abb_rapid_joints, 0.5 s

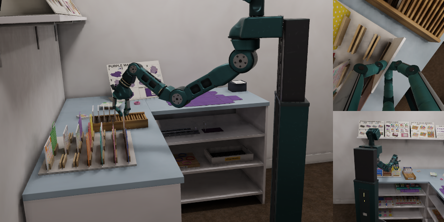R joints 14 52 73 14 -87 147, 671 -139 130, 6 -17 -98, -94 -34 0, 0, tips 0 -12 152, 5 3 151, -6 3 150. Torso joints 579. Base. Camera 118 1544 603, 19 -95 -26, -98 -18 -4
MoveAbsJ [13.7,52.5,73.1,14.0,-86.7,146.9], vmax, fine, tool0;
g_MoveTo 0.0;
Set_thumb [0.0,-12.2,152.4];
Set_index [5.4,3.1,150.9];
Set_middle [-5.6,3.2,149.6];
Set_torso [579.2];
Set_base [0.0,0.0,0.0];

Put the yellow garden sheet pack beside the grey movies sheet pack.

MoveAbsJ [14.1,64.0,72.2,14.9,-97.5,149.1], vmax, fine, tool0;
g_MoveTo 28.4;
Set_thumb [0.0,15.9,133.9];
Set_index [-23.5,-13.8,124.0];
Set_middle [21.2,-12.6,125.7];
Set_base [-0.1,0.0,0.0];
